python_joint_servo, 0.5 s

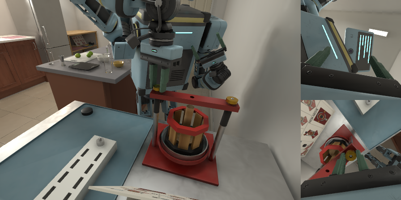R joints 148 37 -131 108 122 -73 115, 427 -216 1151, 0 0 -100, -89 -45 0, 29. L joints -2 12 -10 140 -32 62 -137, 193 113 1234, -18 -58 79, 58 59 56, 110. Torso joints 502. Base. Camera 803 -381 1337, -81 30 -50, 33 94 3
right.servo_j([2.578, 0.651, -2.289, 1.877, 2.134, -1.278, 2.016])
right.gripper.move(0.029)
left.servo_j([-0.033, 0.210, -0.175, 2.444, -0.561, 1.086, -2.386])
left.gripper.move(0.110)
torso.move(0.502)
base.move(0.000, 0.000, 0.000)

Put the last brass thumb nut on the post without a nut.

right.servo_j([2.521, 0.694, -2.199, 1.883, 2.081, -1.335, 2.367])
right.gripper.move(0.044)
left.servo_j([-0.027, 0.210, -0.176, 2.450, -0.564, 1.081, -2.383])
torso.move(0.501)
